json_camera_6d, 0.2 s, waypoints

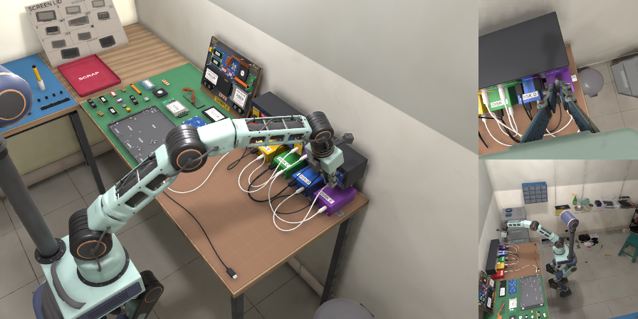R 289 66 1306, 29 53 80, 60 55 -58, 10. Base. Camera 1082, -1 -72 -69
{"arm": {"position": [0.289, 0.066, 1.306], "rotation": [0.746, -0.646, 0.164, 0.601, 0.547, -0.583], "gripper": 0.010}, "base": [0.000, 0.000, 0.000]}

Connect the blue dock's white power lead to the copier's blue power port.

{"arm": {"position": [0.294, 0.064, 1.309], "rotation": [0.746, -0.645, 0.164, 0.601, 0.547, -0.583], "gripper": 0.000}, "base": [0.000, 0.000, 0.000]}
